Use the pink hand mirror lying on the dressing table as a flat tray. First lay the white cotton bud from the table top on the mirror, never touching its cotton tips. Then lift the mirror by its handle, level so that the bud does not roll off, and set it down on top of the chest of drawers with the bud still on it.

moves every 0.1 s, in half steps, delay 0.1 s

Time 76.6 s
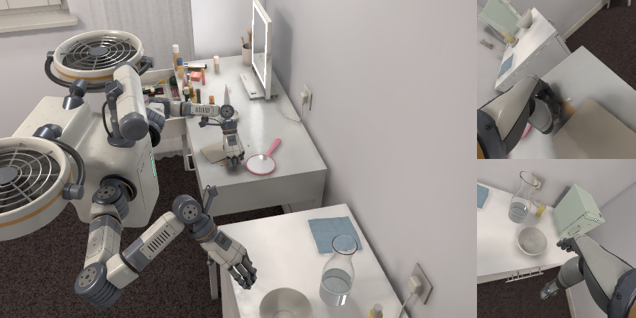C541 R493749425500600500592500460096t515488623i521606624m504606625r487607622l472604602e418728399 L487816597500600500478500598000t517462605i519449607m506456568r490460560l479461554e421760620

L500468500i501503499r500499498
L504464499500498500500m500499498l500499499
L519466500500486500500
L534472501499474502500t500496499r499499499l500499499
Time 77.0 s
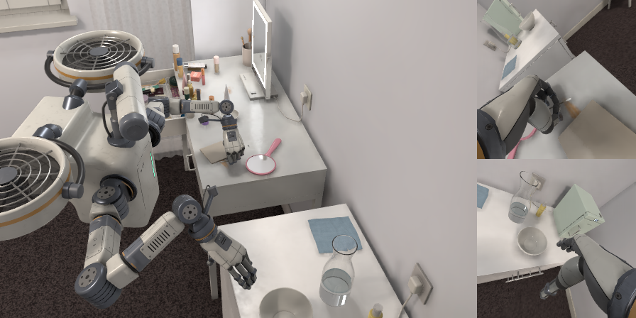C541 R493749425500600500592500460096t515488623i521606624m504606625r487607622l472604602e418728399 L488809597500600500476500597000t518462605i520449607m507456565r490459558l479460553e421759620

L544482500500468500500
L548492501500466500500i500503498r500498499
L550498502498464499500
L548498501498464499500
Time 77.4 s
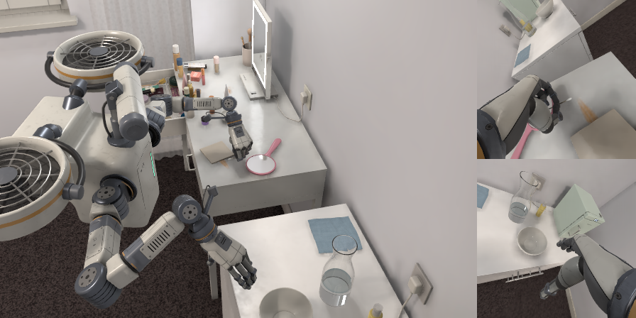C541 R493749425500600500592500460096t515488623i521606624m504606625r487607622l472604602e418728399 L498806597499600500453499589000t517462606i520449608m507455565r490458557l478459552e425757621

L549498499501462498500e515486505
L549498499501464498500
L546500501500464500500
L548498501500464500500
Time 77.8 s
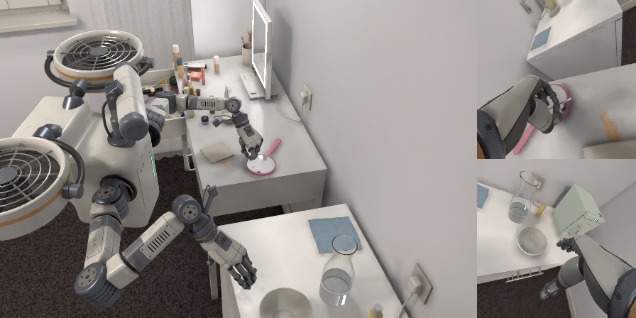C541 R493749425500600500592500460096t515488623i521606624m504606625r487607622l472604602e418728399 L508806597500600500431500572000t517462606i519449608m507455565r490457557l478459552e429754622

L546506501501466498500
L540516501501470498500
L525524500498480499500
L513528500
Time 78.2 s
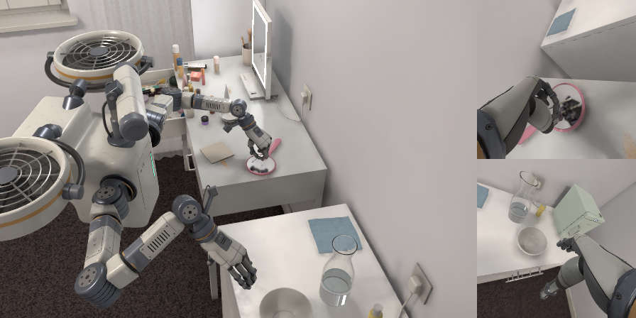C541 R493749425500600500592500460096t515488623i521606624m504606625r487607622l472604602e418728399 L518808597500600500416499554000t517462606i519449608m507455565r490457557l478459552e434752622

L502526501500498500500
L500518500
hold
L500504500
